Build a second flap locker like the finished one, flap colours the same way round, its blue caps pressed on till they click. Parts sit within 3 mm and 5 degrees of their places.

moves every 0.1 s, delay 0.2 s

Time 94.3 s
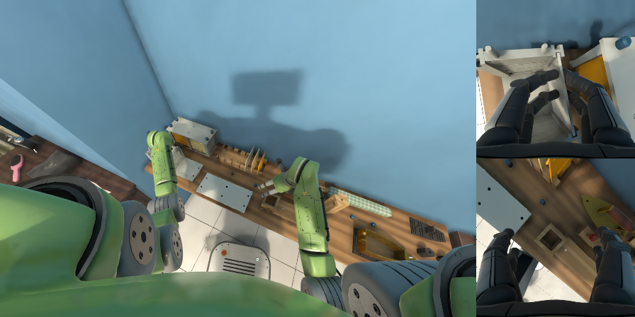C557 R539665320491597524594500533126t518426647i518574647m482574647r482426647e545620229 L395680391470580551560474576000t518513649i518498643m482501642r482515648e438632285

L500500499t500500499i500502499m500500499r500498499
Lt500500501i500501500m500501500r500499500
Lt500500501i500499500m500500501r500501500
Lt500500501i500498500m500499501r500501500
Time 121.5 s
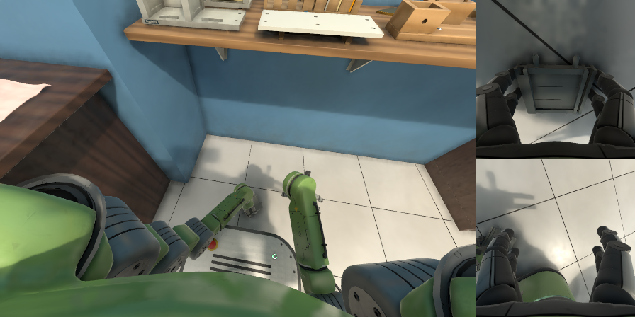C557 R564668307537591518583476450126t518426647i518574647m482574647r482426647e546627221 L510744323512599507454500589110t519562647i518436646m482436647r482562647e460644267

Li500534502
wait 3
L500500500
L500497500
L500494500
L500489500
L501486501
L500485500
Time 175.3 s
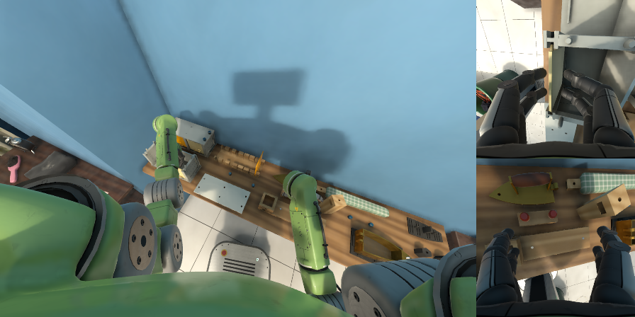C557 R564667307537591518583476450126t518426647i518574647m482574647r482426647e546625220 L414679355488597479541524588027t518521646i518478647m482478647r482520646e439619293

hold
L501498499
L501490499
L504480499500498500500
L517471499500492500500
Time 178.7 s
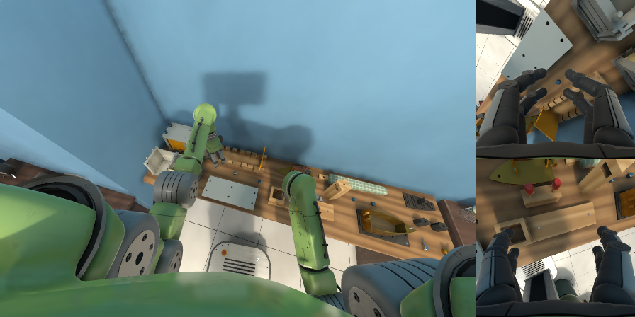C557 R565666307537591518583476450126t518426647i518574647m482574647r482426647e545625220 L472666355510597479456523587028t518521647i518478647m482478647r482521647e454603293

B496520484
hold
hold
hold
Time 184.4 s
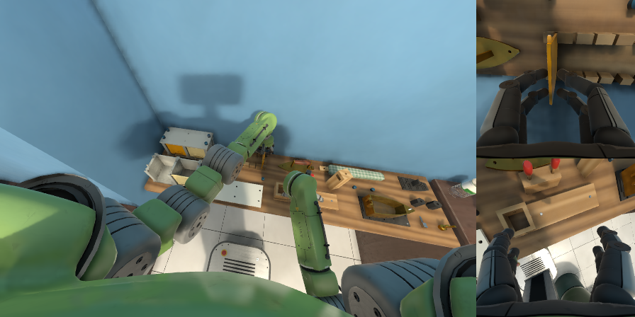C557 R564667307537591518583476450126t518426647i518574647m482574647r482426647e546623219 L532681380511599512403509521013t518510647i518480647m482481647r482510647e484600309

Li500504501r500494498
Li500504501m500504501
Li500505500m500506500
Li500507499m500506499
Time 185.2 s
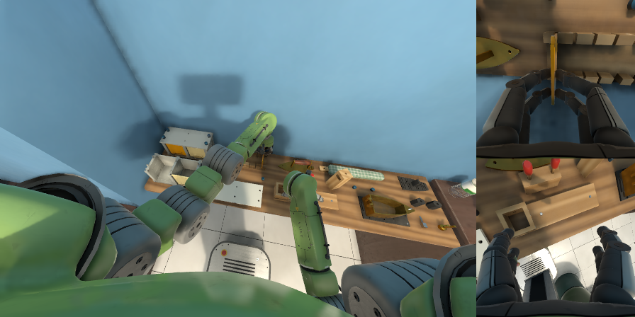C557 R564667307537591518583476450126t518426647i518574647m482574647r482426647e546623220 L532681380511599512403509521002t518506645i518488648m482488648r482506645e484600309

Lt501495498i500510497m500510496r500493497
Lt501494498i500510496m500510496r500491497
Lt500493498i500510496r500492497
L499498499
L499490499
L499479499
L499467499500501500500
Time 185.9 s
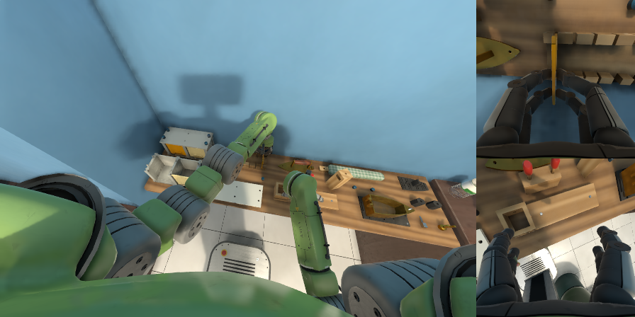C557 R564667307537591518583476450126t518426647i518574647m482574647r482426647e546623219 L532679380511599512403509521000t519506646i518489648m482489648r482506645e484600309

L497460498500502500500
L491459497500507500500
L484465496500513500500
L480474495500517500500
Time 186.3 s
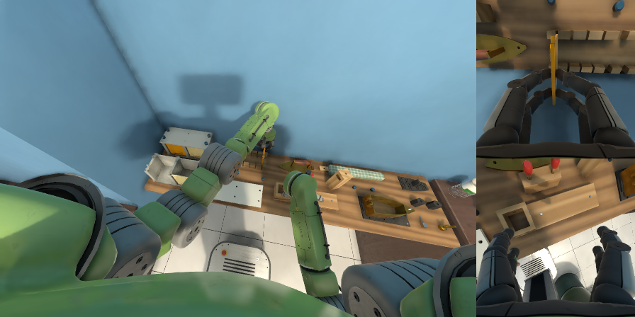C557 R564667307537591518583476450126t518426647i518574647m482574647r482426647e546623220 L531664380512599512404509526000t519505646i518489648m482489648r482506645e482595307

L479482495500519501500
L479487495499519501500
L480488495499519500500
L479488495500518500500
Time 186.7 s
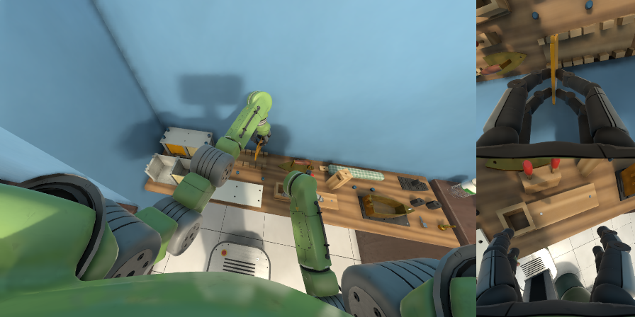C557 R564667307537591518583476450126t518426647i518574647m482574647r482426647e546623220 L524656378514599509412508547000t519505646i518489648m482489648r482506645e478595305

L479488495500518500500
L479488495499519500500
L479488495499519500500
L479489495500518501500
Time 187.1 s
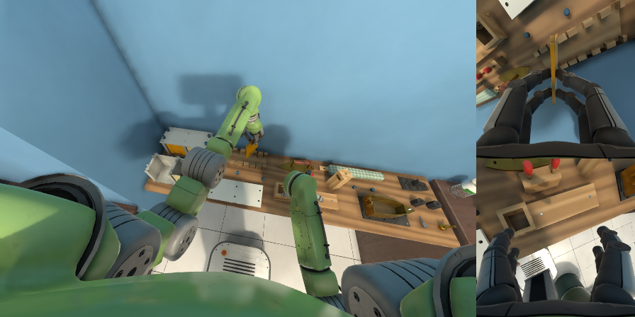C557 R564667307537591518583476450126t518426647i518574647m482574647r482426647e546623220 L514650376516599504431508572000t519505646i518489648m482489648r482506645e471595304

L480489495500518501500
L480488495500518500500
L479488495500518500500
L480488495500518500500
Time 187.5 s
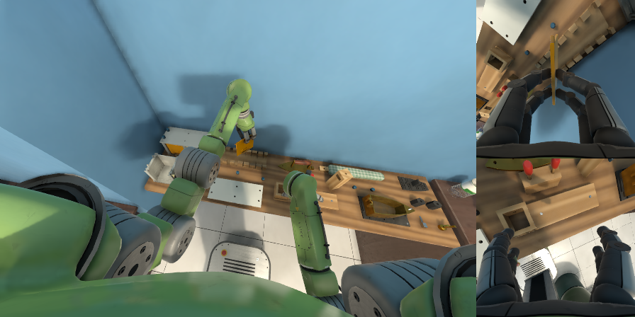C557 R564667307537591518583476450126t518426647i518574647m482574647r482426647e546623220 L505645375516599500454508588000t519505646i518489648m482489648r482506645e467594303

L480488495500518500500
L480489495499519501500
L479488495499519501500
L480488495500518500500
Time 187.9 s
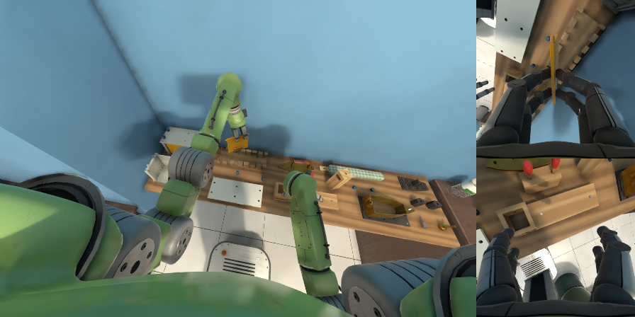C557 R564667307537591518583476450126t518426647i518574647m482574647r482426647e546623220 L496641373516599495480508598000t519505646i518489648m482489648r482506645e464592303

L481489495500517500500
L484491495500514500500
L488493496500511500500
L493496498
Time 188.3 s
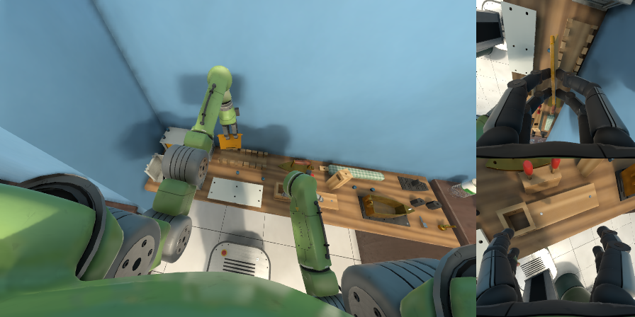C557 R564667307537591518583476450126t518426647i518574647m482574647r482426647e546623220 L489636371514599492505508600000t519505646i518489648m482489648r482506645e461590303

L498498499500502501500
hold
hold
hold
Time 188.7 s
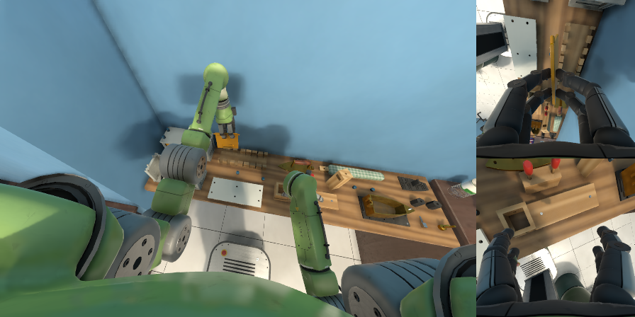C557 R564667307537591518583476450126t518426647i518574647m482574647r482426647e546623220 L487635371513599491510508599000t519505646i518489648m482489648r482506645e461589303

hold
L500499498
L501499498
hold
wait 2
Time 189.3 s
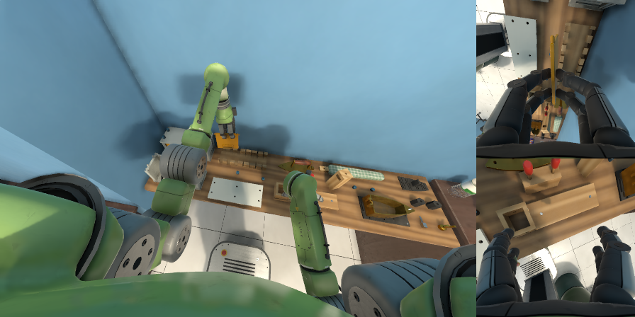C557 R564667307537591518583476450126t518426647i518574647m482574647r482426647e546623220 L487635371513599491510508599000t519505646i518489648m482489648r482506645e461589303

B499503503
B495513511
B489527523
B483539534
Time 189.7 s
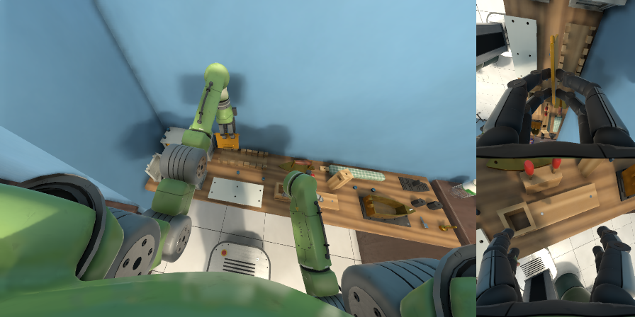C557 R563667307537591518583477450126t518426647i518574647m482574647r482426647e544623219 L486635371512599491510508599000t519505646i518489648m482489648r482506645e458589303

B480548542
B478553546
B477553546
B479548542
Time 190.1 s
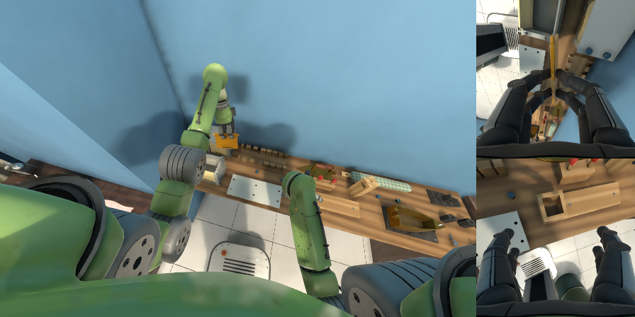C557 R563666307537591518583476450126t518426647i518574647m482574647r482426647e546623219 L486635371513599491510508599000t519505646i518489648m482489648r482506645e460589302

B483540536
B488529526
B493516515
hold
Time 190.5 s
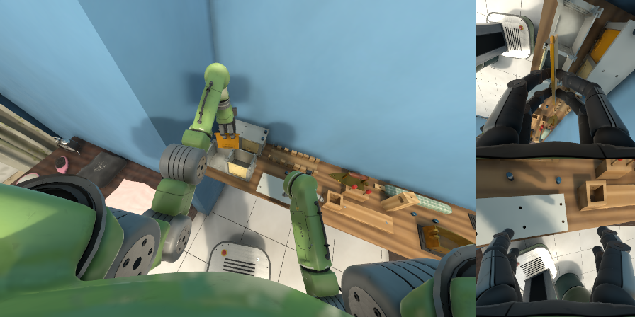C557 R566666307538591518583476450126t518426647i518574647m482574647r482426647e549623220 L489635371514599491510508599000t519505646i518489648m482489648r482506645e464589304

hold
hold
hold
hold
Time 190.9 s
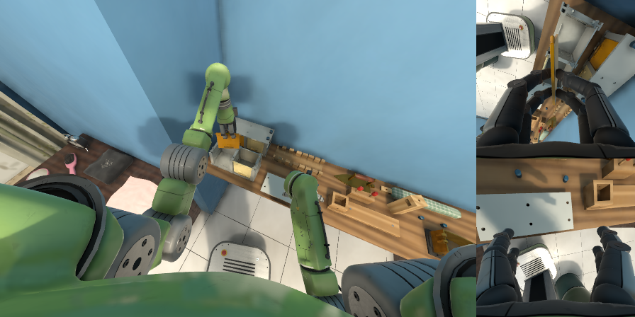C557 R564667307537591518583476450126t518426647i518574647m482574647r482426647e545623220 L487635371513599491510508599000t519505646i518489648m482489648r482506645e460589303

hold
hold
hold
hold
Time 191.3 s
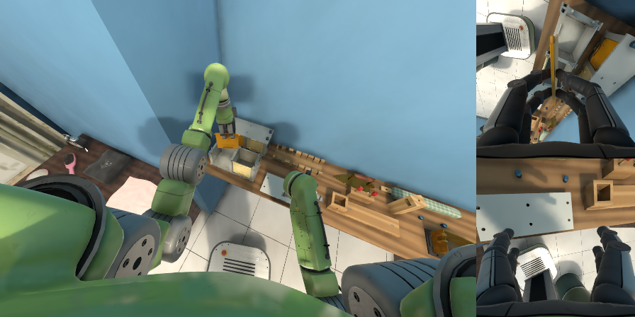C557 R564666307537591518583476450126t518426647i518574647m482574647r482426647e547623220 L487635371513599491510508599000t519505646i518489648m482489648r482506645e461589303

hold
L497503498500504500500
L492507496500508500500
L487511494501512500500
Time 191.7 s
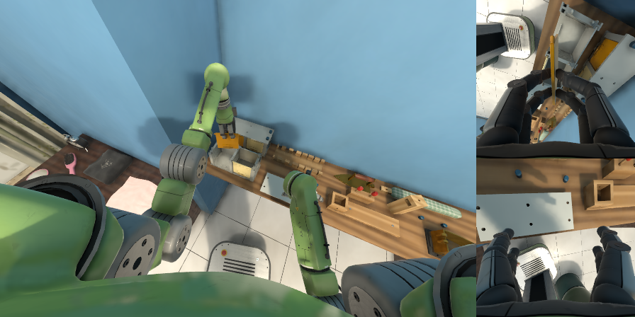C557 R564667307537591518583476450126t518426647i518574647m482574647r482426647e546623220 L487636371513599491511508599000t519505646i518489648m482489648r482506645e460589303

L485514493501515500500
L484516493501516501500
L485515494501516501500
L488512495500513500500
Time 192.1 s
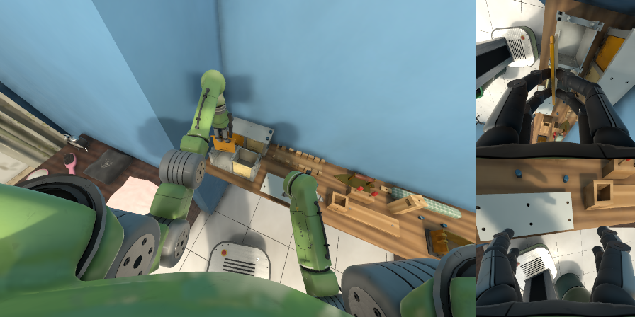C557 R564666307537591518583476450126t518426647i518574647m482574647r482426647e546623220 L482641369511599489530507595000t519505646i518489648m482489648r482506645e459593302

L491509496500509500500
L495504497500505501500
hold
hold
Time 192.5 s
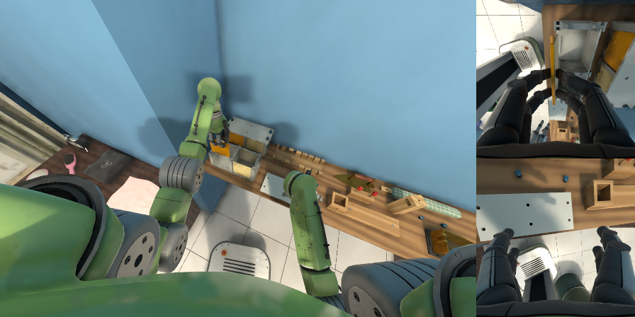C557 R564667307537591518583476450126t518426647i518574647m482574647r482426647e546623220 L477646367508599488546507589000t519505646i518489648m482489648r482506645e457598300

L503501500502500504500
L505504501504500508500
L504505500503500506500
L502505499
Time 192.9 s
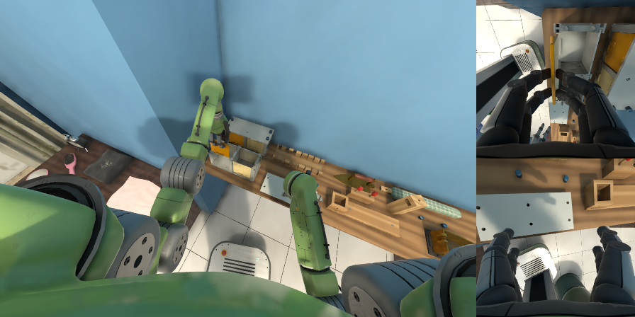C557 R564667307537591518583476450126t518426647i518574647m482574647r482426647e546623220 L478647368502600491546507589000t519505646i518489648m482489648r482506645e459600300

L500506499
L500506499
L502504498
L504503497
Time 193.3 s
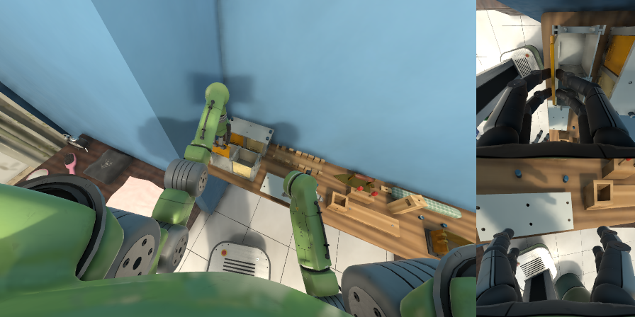C557 R564667307537591518583476450126t518426647i518574647m482574647r482426647e546623220 L478650368500600492546507589000t519505646i518489648m482489648r482506645e460602299

L503505497
L500507498
L496511500499500497500
L493514502497500494500
